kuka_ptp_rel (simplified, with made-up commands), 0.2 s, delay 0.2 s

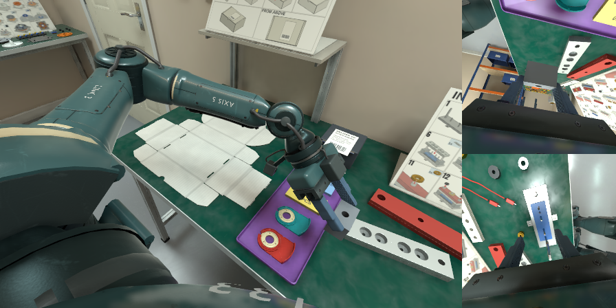R joints 110 70 -109 115 -84 87 -47, 399 -322 183, -1 0 -100, -100 0 1, 62. L joints 88 50 -100 115 -67 40 -41, 402 38 166, -1 -73 -68, 100 -2 1, 58. Torso joints 373. Base. Head 40 43. Camera 93 53 526, 56 47 -68, 64 -77 0

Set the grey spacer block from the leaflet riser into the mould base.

R: PTP_REL {A1 -0.03, A2 -0.10, A3 -0.01, A4 -0.09, A5 0.01, A6 -0.01, A7 0.00}
L: PTP_REL {A1 -0.06, A2 -0.01, A3 0.03, A4 -0.10, A5 0.09, A6 0.04, A7 -0.13}
L: GRIP(48.0)
SET_base({forward 0.9, left -2.0, turn_left 0.28})
